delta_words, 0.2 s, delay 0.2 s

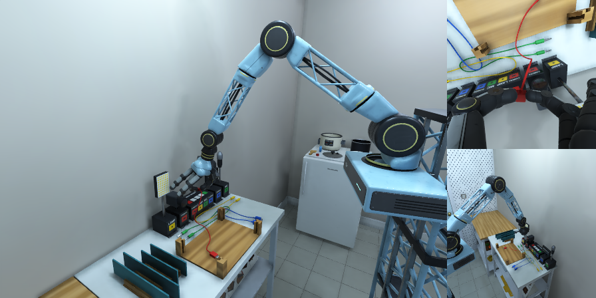R -117 519 1067, -25 96 12, -79 -13 -60, 14, tips 0 -20 157, 30 124 158, 0 17 160, -30 126 155. Camera 710, 0 28 96, 100 -1 0

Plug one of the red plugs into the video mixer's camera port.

R left 5 down 72 away 2 tipaway 7 ccw 16 tipleft 3 close 14t500520488i500500500m500468477r500499501
